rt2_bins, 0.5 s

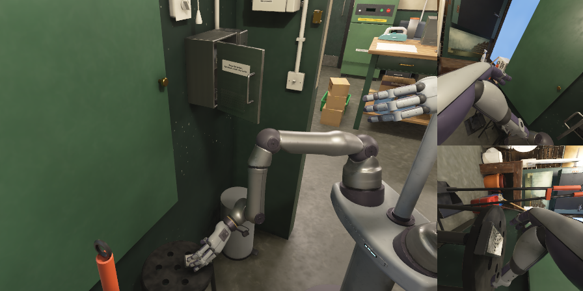R 676 -151 630, 76 -22 -62, 38 91 15, 106, tips 17 -16 134, 29 119 135, 6 120 136, -18 118 132. L 262 75 1315, 48 -76 -44, -86 -50 -9, 106, tips 17 12 136, 28 -115 137, 6 -116 138, -18 -116 134. Camera 760 614 1563, -18 -84 -51, -98 21 0

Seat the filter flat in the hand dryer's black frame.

0 130 128 129 134 141 59 0 128 128 128 128 128 128 128 129 127 128 130 127 128 128 128 128 128 128 0 128 128 128 128 128 128 128 128 128 128 128 128
